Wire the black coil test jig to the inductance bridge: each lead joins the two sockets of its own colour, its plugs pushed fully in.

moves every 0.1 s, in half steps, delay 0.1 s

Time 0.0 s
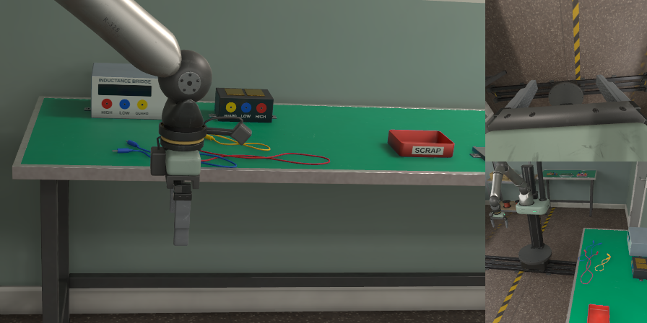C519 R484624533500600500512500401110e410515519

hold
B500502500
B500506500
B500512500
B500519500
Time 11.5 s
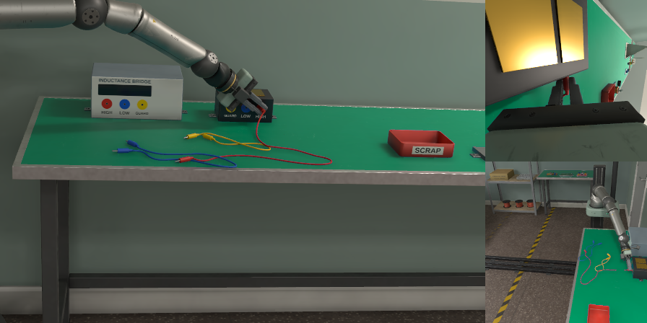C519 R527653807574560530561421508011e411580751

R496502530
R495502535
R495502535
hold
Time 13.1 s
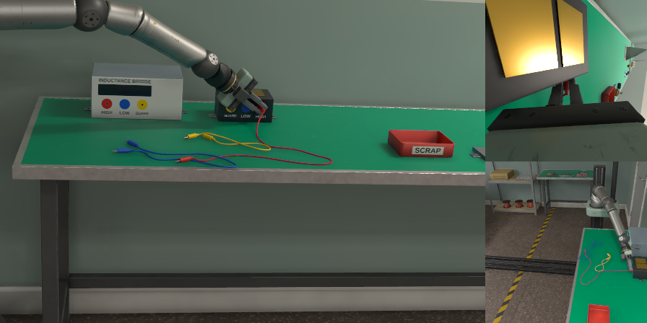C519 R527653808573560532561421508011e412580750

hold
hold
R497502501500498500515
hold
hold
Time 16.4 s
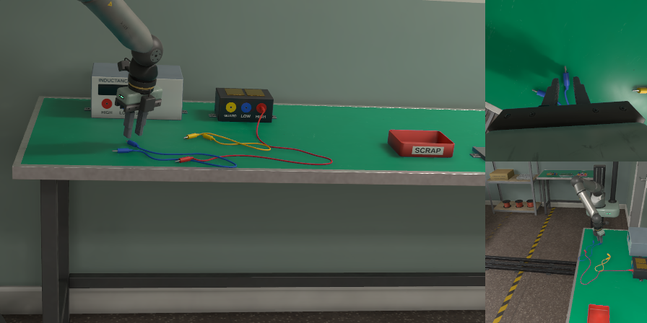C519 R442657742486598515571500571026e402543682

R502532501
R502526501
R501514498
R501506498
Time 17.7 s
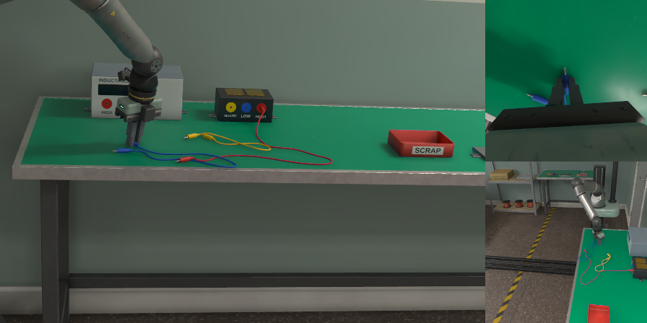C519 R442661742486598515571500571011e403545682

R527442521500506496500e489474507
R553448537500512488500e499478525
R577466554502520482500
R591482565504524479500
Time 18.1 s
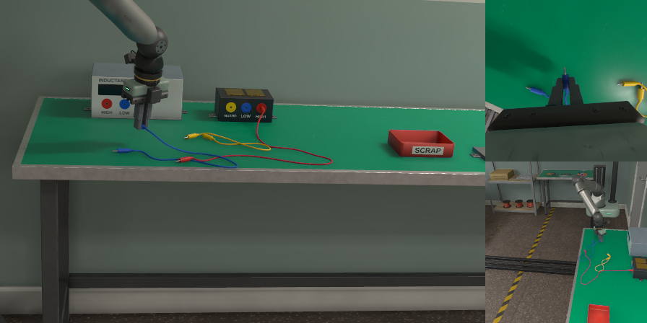C519 R451650748493598516576495565011e403541688

R595492570506526478500
R597496568507526476500
R598496569507526476500
R598498569509524477500
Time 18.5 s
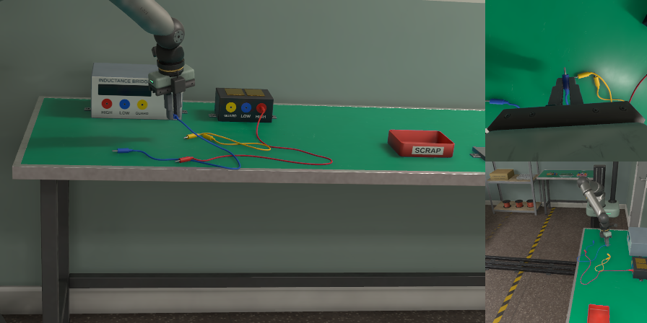C519 R472648763512597520585479549011e408544702

R598498569509524477500
R599498568512524477500
R598498569514524478500
R597500568514522478500e519556568
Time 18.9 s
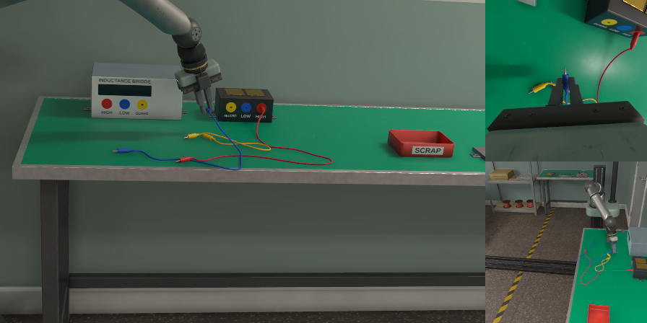C519 R494647779532592524587462530011e412553717

R595502570514520478500
R583510567513516480500
R563522562509512485500
R541528548506508490500
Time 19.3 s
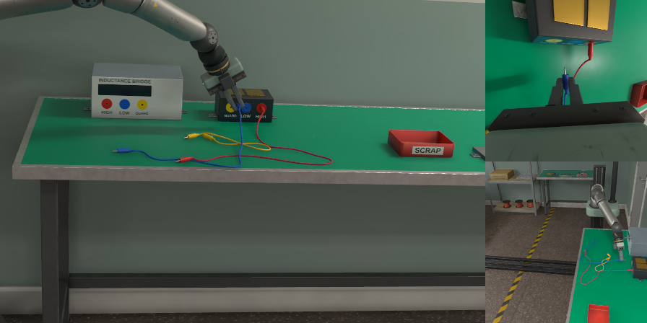C519 R513648794548584527584448514011e415568732

R521528531504504493500
R507520516
hold
R502502501
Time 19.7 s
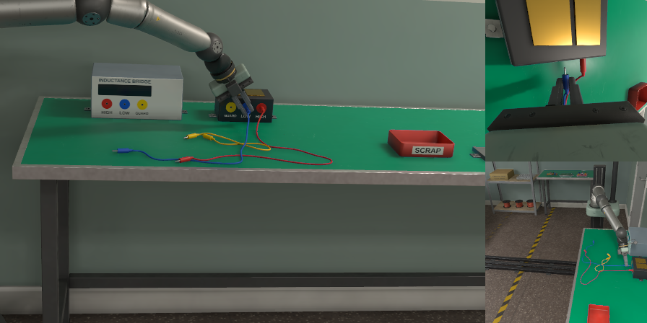C519 R517653801552581528582444510011e415575737

hold
hold
R499500502
R499500506
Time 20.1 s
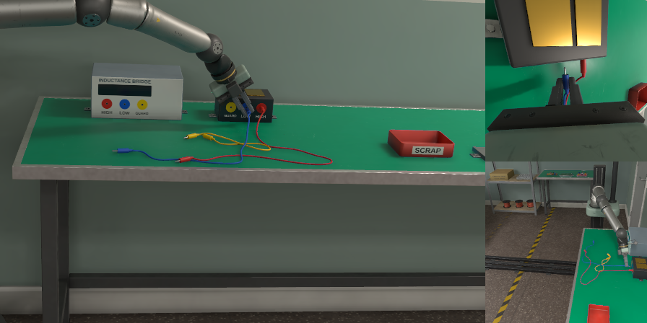C519 R517653801552581528582444510011e415575738

R499500509
R498502511
R498500511
R498500511
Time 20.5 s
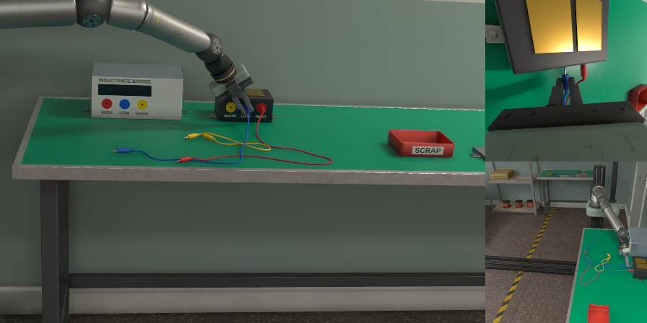C519 R516653803552581528582444511011e415576739

R498500511
R500502512502498501500
R498500515
R497500517
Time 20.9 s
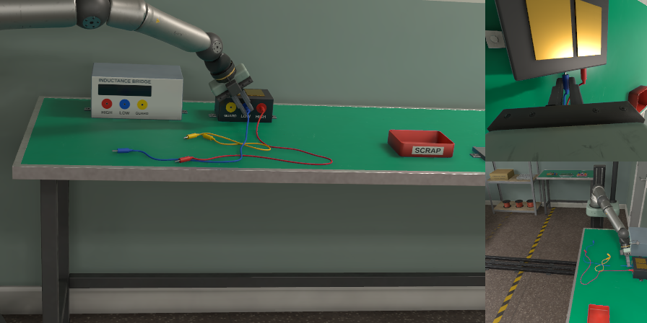C519 R516653804551581528582444511011e414577740

R497500520
R497502520
R497502524503498499500
R496502526
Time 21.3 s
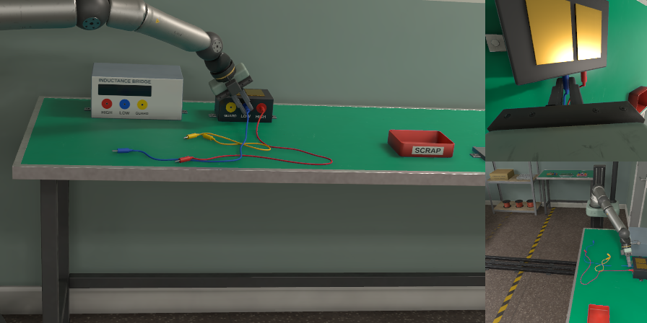C519 R516653805551581527582444511011e414578742

R497502528505498499500
R497502531
R496502530504498500500
hold
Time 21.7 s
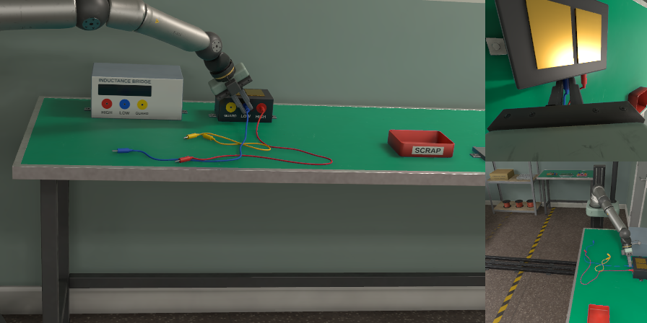C519 R516653806551581527582444511011e414579743

hold
R499502513503498499500
R500502500501500498500
R501502498
hold
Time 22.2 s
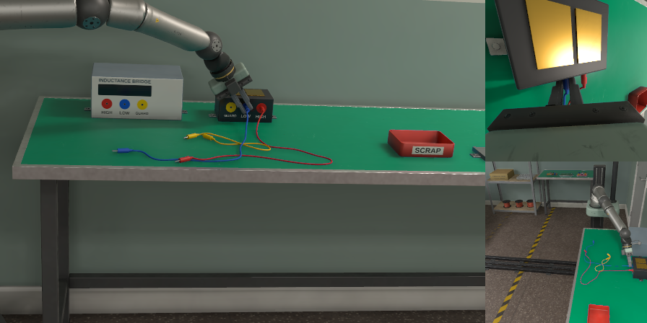C519 R516653806552581527582444510011e414577743

hold
R499502502500500500515
hold
hold
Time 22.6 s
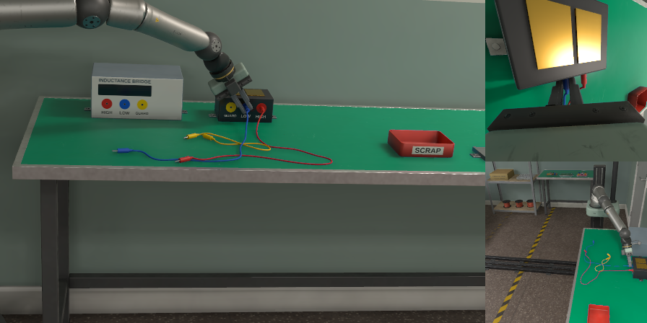C519 R516653807552581527582444510026e414577743

hold
R495490497
R486472489
R470464472491490504500
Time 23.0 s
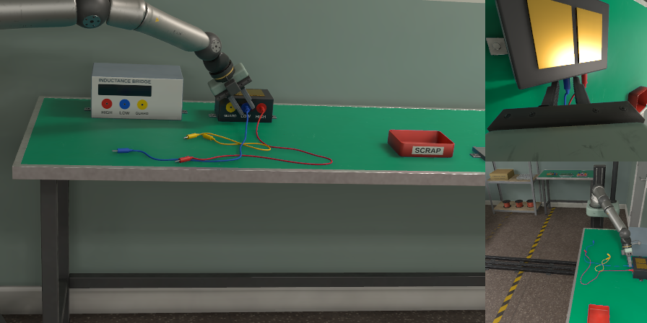C519 R515652806552581527582444510026e414572740

R454470456474472508500
R447480444462454512500
R445490441455438517500
R444500438453426520500
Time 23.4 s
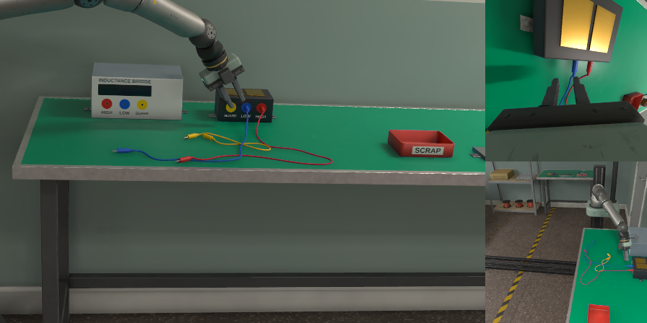C519 R505646796540589521578454542026e414562731

R446506439456416522500e506508466
R447506437461410525500e506518466
R447508437466408529500
R446508439472408530500
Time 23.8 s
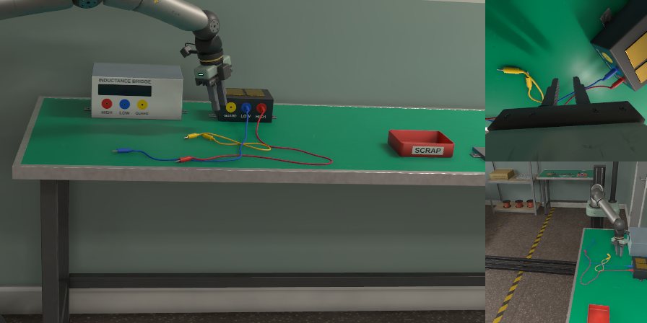C519 R493646782515599508538487592026e415564724

R445512441479410534500
R451518442485416536500
R458530451492428533500
R470536465497448524500
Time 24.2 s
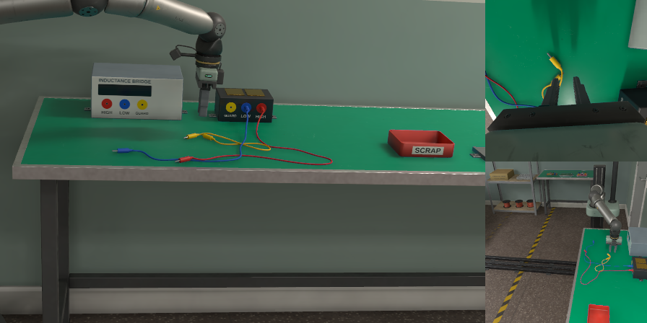C519 R482650769489599495474502597026e417569722

R482534480499472513500
R493524493499488506500
R498512499
R500504500
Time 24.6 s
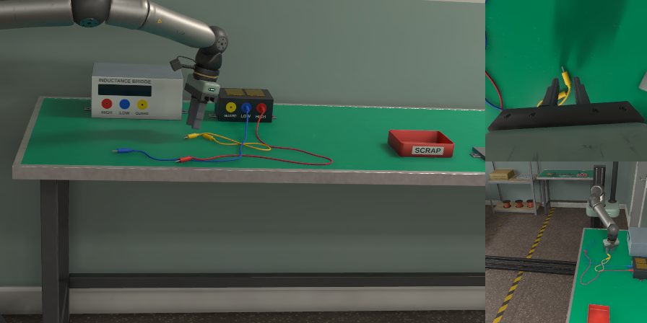C519 R479656765481598491455500589026e417573723

hold
hold
R500516500
R500532500500502500500
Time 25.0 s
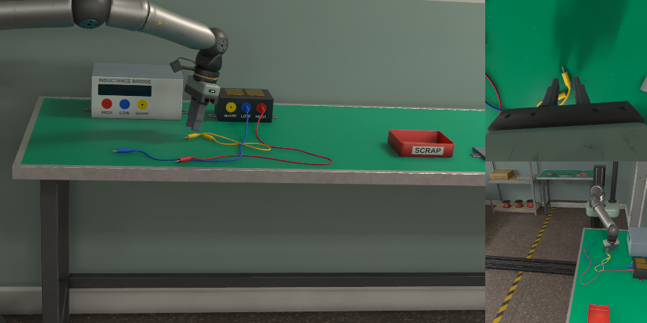C519 R479656765482598491455500590026e417574723

R500532500
R498520499
R500508500
hold
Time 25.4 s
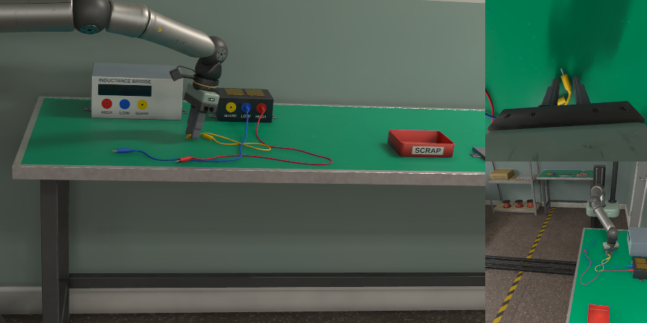C519 R479662765481598491456500590026e417577723

R500500500
hold
R500500500500500500474
hold
hold
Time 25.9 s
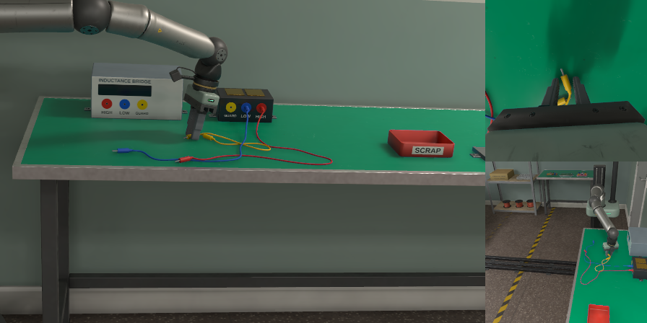C519 R479662765481598491456500590011e417577723

hold
R500496500
R500478500
R502458501501504498500e501478491
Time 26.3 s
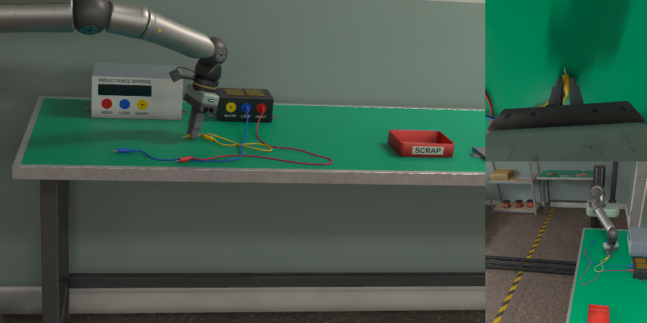C519 R479662765481598491456500590011e417576723

R513446513501526491500e498472492
R526444527502550485500
R536456541505570480500
R542474547509584477500
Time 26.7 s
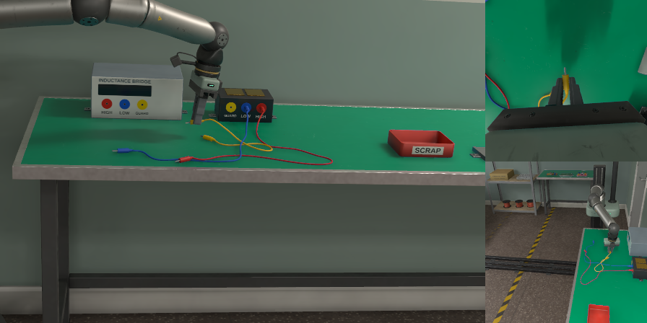C519 R483650769488599497482501598011e417569723

R545486549514590478500
R545492549517590480500
R547496550522590483500
R547498550525590485500
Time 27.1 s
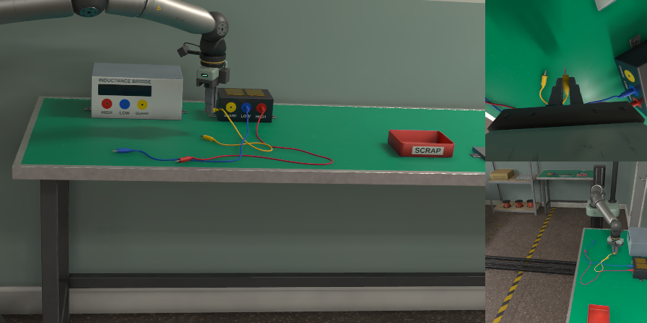C519 R493647780506599510548488587011e416567726

R544500550530588490500e500506512
R542504554533582492500
R538514553531570495500
R528520550527554498500
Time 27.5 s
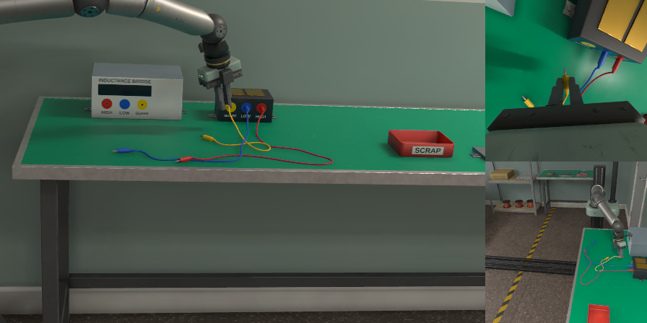C519 R502648792524594523588469536011e416569731

R517526538519534500500
R507522523510516499500
R502514513
hold
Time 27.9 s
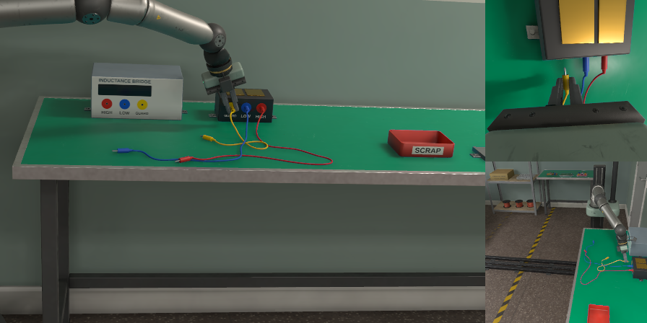C519 R505653799530591528593466512011e416574734

hold
hold
hold
R500500504
R499500509
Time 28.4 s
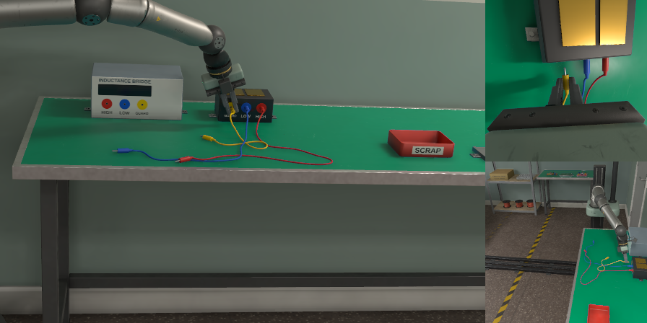C519 R505653800530591528593465512011e415574735

R498500511
R498500511
R499500513
R499500513502500501500
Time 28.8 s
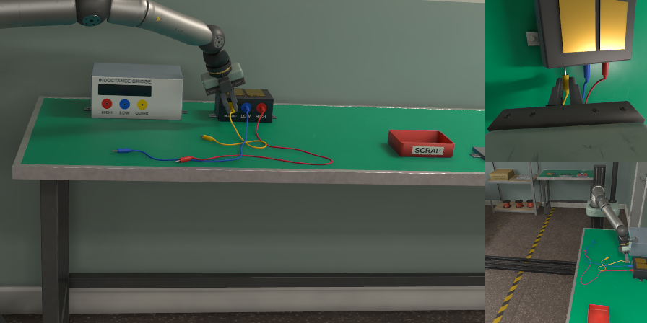C519 R505653802530591528593465512011e415575737

R498500511
R497500512
R497500517
R497500520
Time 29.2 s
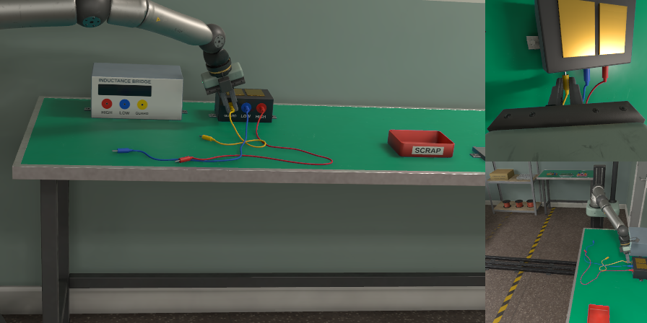C519 R505653803530591528593466512011e415576738

R496500521504498500500
R497500524
R497500528
R496500530
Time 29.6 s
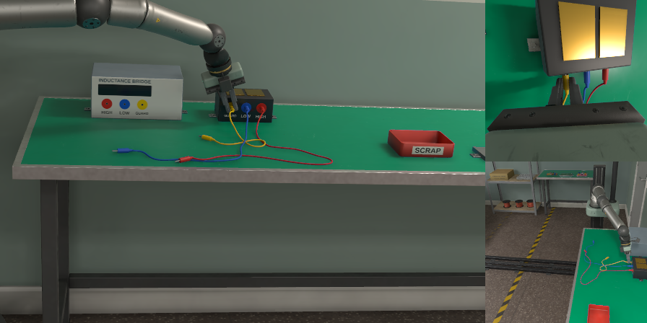C519 R505653804529592528593466512011e415577740

R495500535
R495500535
hold
hold
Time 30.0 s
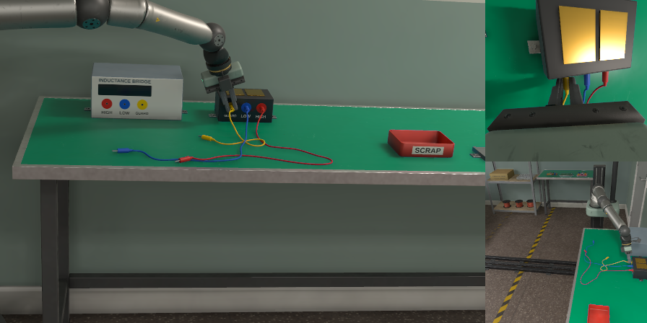C519 R505653805529592527593466512011e414577741

hold
R496500526
R499500513505500499500
R500500500503500499500
R499500497
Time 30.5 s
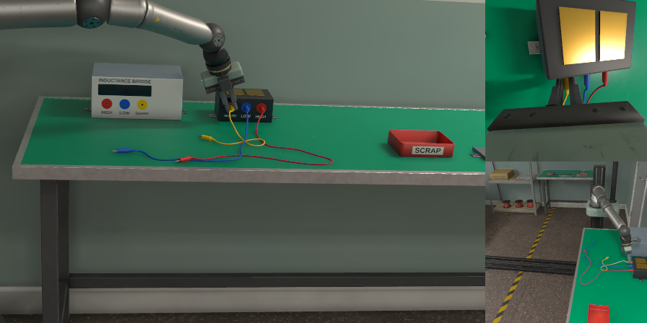C519 R505653805530591528593466512011e414576740

hold
R499500502500500500500
hold
R500500500500500500515
hold
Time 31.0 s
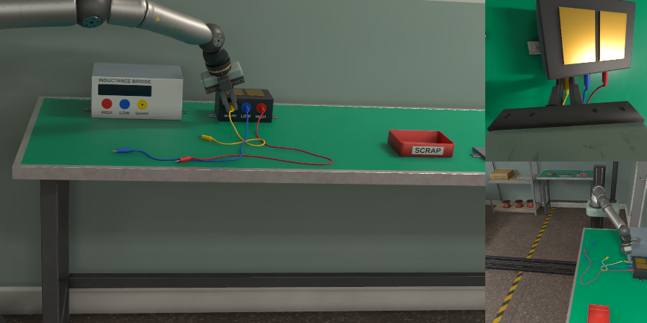C519 R505653805530591528593466512016e415576740

hold
hold
R498496499
R493480493
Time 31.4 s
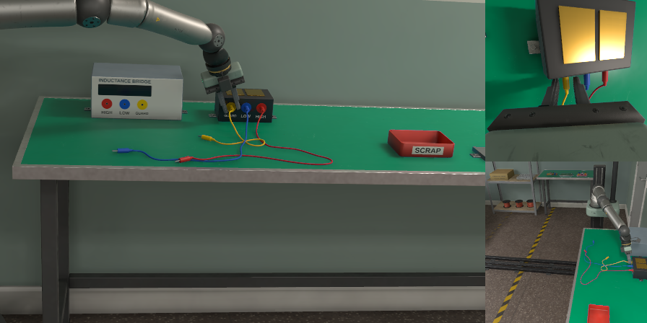C519 R505653805530591528593466512026e415576740

R487466483499498502500
R480462460492486505500
R471472436485470509500
R466486414481452516500
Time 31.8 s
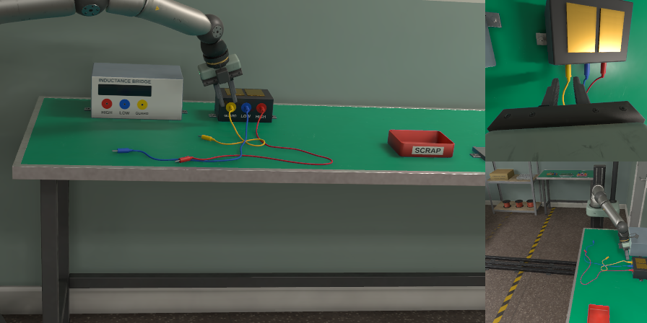C519 R500645796524594526592470524026e415566731

R463502400478436521500
R464512394480428525500
R465518396483428527500
R468530410490438524500
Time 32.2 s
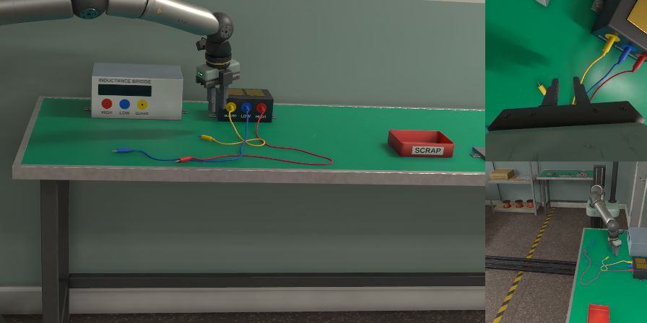C519 R493647774496599516571492570026e417570723

R474540431495452520500
R484540457497470512500
R493534481499488506500
R497518493
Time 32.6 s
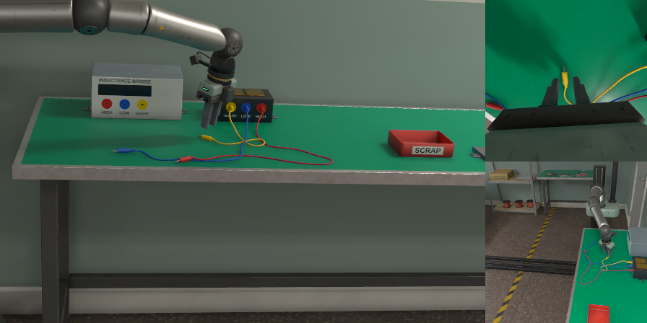C519 R489655763483598511552499586026e418578722

R500508500
hold
R500500500500498500500
hold
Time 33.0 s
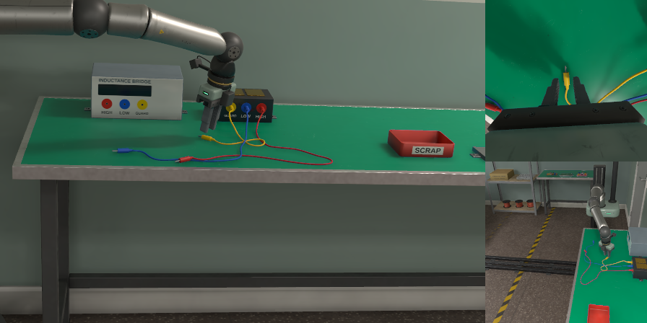C519 R489656763482598511551500586026e418579722

R500500500500500500500
R500502500
R499518502
R501532503
R502532501
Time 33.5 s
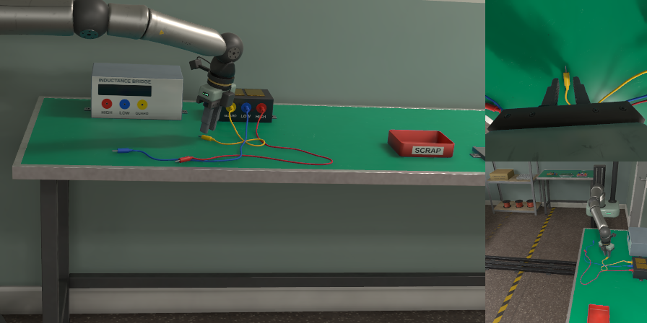C519 R489659763482598511551500586026e418582723

R501520498
R500508500
hold
R500502500
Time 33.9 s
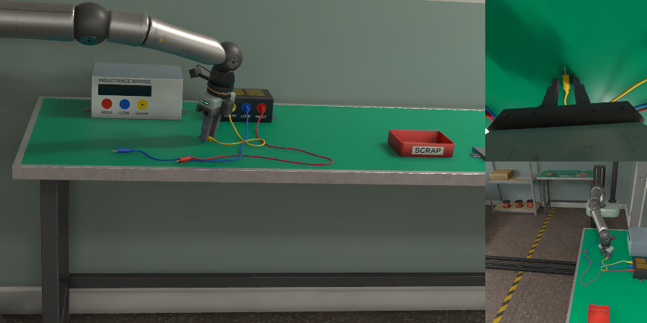C519 R489662763482598511551500586026e418583724

hold
R500500500500500500474
hold
hold
hold
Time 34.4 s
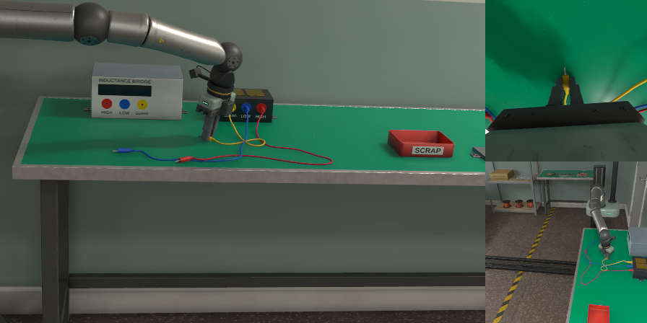C519 R489662763482598511551500586011e418584724

R500496500
R500480500
R497460501500502500500e500474484
R480444509500512500500e498442461
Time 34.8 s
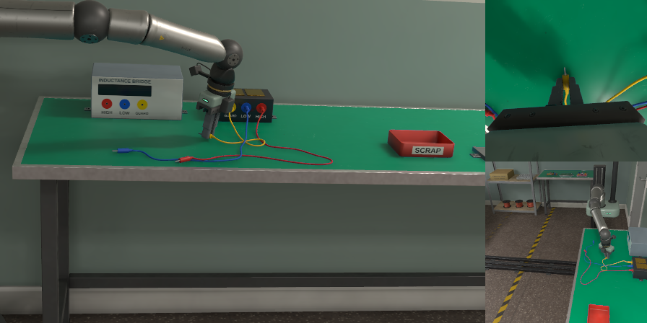C519 R489658763482598511552500586011e418580722

R461438521498524499500e492416448
R434450535498538499500
R414472546498548499500
R400486549498554499500
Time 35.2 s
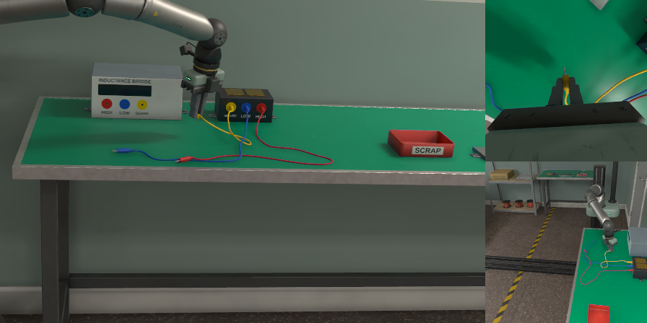C519 R475648771487598514573500568011e415560711

R394492555500558500500
R396498556502560501500
R400504556503558502500
R417514552503546502500
